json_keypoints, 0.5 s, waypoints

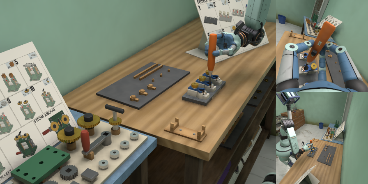R 376 44 164, 34 94 -4, 94 -34 -7, 12, tips 0 -31 146, 6 3 143, -3 3 145. Base. Camera -14 1125 584, 48 -75 -46, -85 -53 -2
{"arm": {"points": [335.2, -69.0, 168.3, 361.0, 49.2, 165.0, 390.9, 38.4, 162.9], "thumb": [0.0, -30.6, 145.6], "index": [5.6, 3.2, 142.9], "middle": [-3.5, 3.3, 144.5]}, "base": [0.0, 0.0, 0.000]}

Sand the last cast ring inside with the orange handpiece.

{"arm": {"points": [333.8, -50.2, 197.3, 353.2, 70.3, 193.7, 396.0, 54.7, 191.0], "thumb": [0.0, 2.0, 129.2], "index": [-24.8, -14.9, 113.4], "middle": [28.8, -16.4, 110.0]}, "base": [0.0, 0.1, 0.000]}
